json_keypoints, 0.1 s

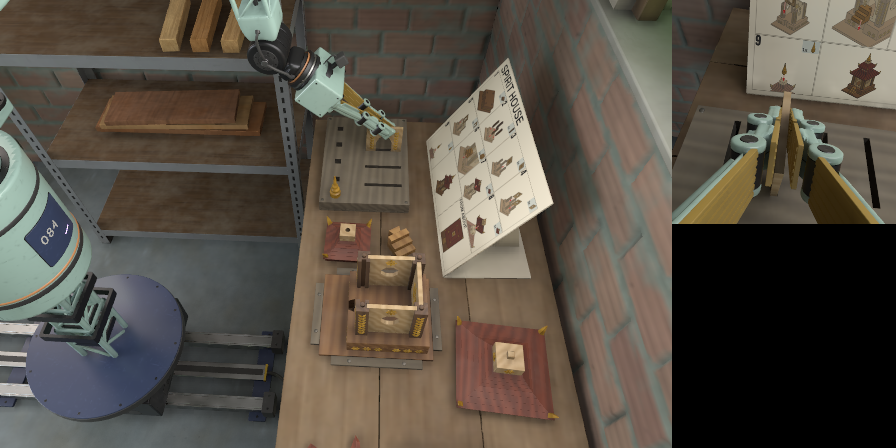R 861 326 108, 76 0 -65, 0 -100 0, 7. Camera 812 -578 941, -5 59 -81, 100 6 -2
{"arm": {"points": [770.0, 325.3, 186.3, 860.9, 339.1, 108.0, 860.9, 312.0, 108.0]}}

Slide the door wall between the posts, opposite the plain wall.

{"arm": {"points": [770.0, 325.2, 193.4, 860.9, 335.5, 115.0, 860.9, 315.5, 115.0]}}
